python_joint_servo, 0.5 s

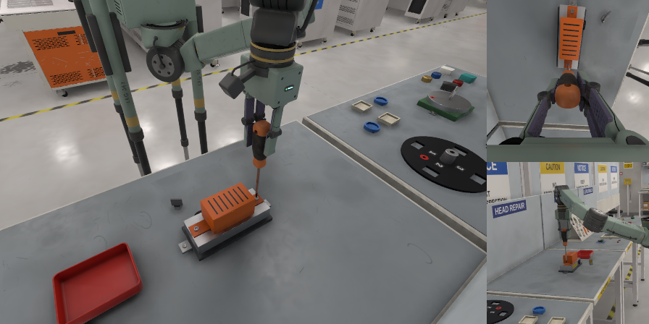R joints -47 110 70 90 69 109 36, 719 -20 217, 0 0 -100, -100 -6 0, 31. Torso joints 604. Base. Camera 1000 -266 499, -60 44 -67, 56 83 4
arm.servo_j([-0.812, 1.914, 1.220, 1.574, 1.203, 1.901, 0.620])
arm.gripper.move(0.031)
torso.move(0.604)
base.move(0.000, 0.000, 0.000)

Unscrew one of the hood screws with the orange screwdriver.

arm.servo_j([-0.820, 1.909, 1.215, 1.591, 1.208, 1.903, 1.803])
arm.gripper.move(0.000)
torso.move(0.605)
